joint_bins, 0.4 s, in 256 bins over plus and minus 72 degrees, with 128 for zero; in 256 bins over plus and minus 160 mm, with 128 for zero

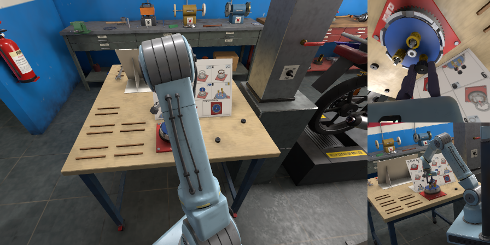R joints 12 29 -19 101 -5 61 14, 511 -216 106, 0 -1 -100, 91 41 0, 24. Torso joints 457. Head -40 42. Camera 4 131 611, 57 -48 -67, -64 -76 0

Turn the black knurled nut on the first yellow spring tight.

114 133 103 126 142 133 201 54 128 128 128
